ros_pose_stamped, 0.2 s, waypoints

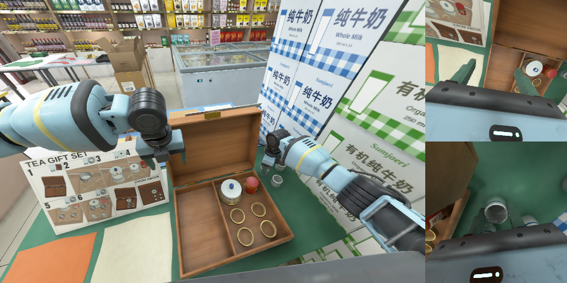R 583 -320 35, 1 1 -100, 82 -58 0, 45. L 463 102 279, 17 3 -98, 17 -99 0, 85. Base. Head -6 42. Camera 165 -8 631, 74 -7 -67, -10 -100 0
right_pose: {position: {x: 0.5832, y: -0.3200, z: 0.0347}, orientation: {x: -0.888, y: -0.460, z: -0.007, w: 0.002}}
right_gripper: {position: 0.0453}
left_pose: {position: {x: 0.4634, y: 0.1020, z: 0.2790}, orientation: {x: -0.993, y: -0.084, z: -0.087, w: 0.009}}
left_gripper: {position: 0.0849}
base: {forward: 0.0000, left: 0.0000, turn_left: 0.000}
head: {pan: -0.099, tilt: 0.740}

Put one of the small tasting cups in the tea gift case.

right_pose: {position: {x: 0.5832, y: -0.3200, z: 0.0367}, orientation: {x: -0.888, y: -0.460, z: -0.007, w: 0.002}}
right_gripper: {position: 0.0393}
base: {forward: 0.0001, left: 0.0001, turn_left: 0.000}
